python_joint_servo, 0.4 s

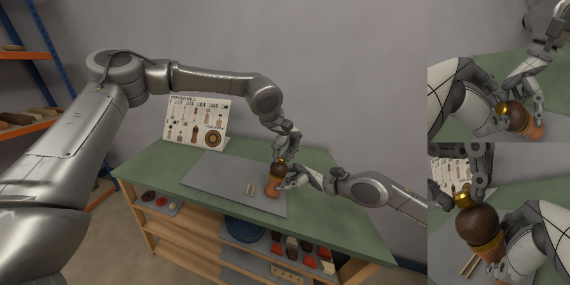R joints 45 64 -42 109 -91 35 -128, 576 -87 71, -13 80 -58, 99 16 0, 37, tips 14 24 134, 27 77 135, 7 77 135, -11 46 60. L joints 112 44 -90 92 -77 48 -158, 573 -82 180, 0 0 -100, -63 78 0, 20, tips 16 -33 134, 25 -69 135, 7 -68 136, -11 -45 62. Torso joints 597. Base. Head 17 30. Camera 141 24 461, 83 25 -50, 28 -96 0
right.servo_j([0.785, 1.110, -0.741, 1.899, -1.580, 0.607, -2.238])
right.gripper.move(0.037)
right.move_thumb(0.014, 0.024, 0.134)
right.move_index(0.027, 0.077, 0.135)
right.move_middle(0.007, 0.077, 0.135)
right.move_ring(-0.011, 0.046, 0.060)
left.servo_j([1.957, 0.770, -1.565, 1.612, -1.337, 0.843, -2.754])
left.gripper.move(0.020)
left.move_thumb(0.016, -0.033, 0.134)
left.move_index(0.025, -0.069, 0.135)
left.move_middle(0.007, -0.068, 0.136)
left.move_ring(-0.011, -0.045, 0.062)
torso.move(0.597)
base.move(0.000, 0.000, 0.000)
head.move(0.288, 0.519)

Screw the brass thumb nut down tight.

right.servo_j([0.780, 1.106, -0.745, 1.896, -1.584, 0.605, -2.241])
right.gripper.move(0.022)
right.move_thumb(0.016, 0.057, 0.124)
right.move_index(0.025, 0.059, 0.130)
right.move_middle(0.006, 0.060, 0.129)
left.servo_j([1.955, 0.767, -1.565, 1.607, -1.335, 0.845, -2.756])
left.gripper.move(0.028)
left.move_thumb(0.015, -0.028, 0.134)
left.move_index(0.025, -0.072, 0.135)
left.move_middle(0.007, -0.072, 0.135)
left.move_ring(-0.010, -0.045, 0.061)
